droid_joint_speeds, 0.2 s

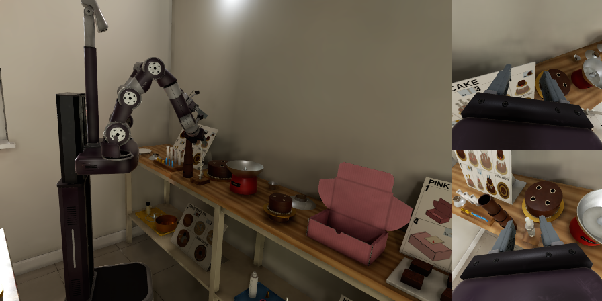R joints -3 19 7 127 103 40 35, 468 -26 241, 45 65 -61, 83 -56 1, 50. L joints 26 15 8 102 -104 -28 -96, 577 330 351, 80 -11 -59, -13 -99 1, 62. Torso joints 738. Base. Camera 128 -1441 543, 32 92 -23, 95 -31 7

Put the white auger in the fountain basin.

[-0.21, 0.33, 0.21, -0.26, 0.54, -0.01, -0.46, 0.46, 0.00, 0.00, 0.00, 0.00, 0.00, 0.00, 0.00, 0.34, 0.000, 0.000, 0.000, 0.00]
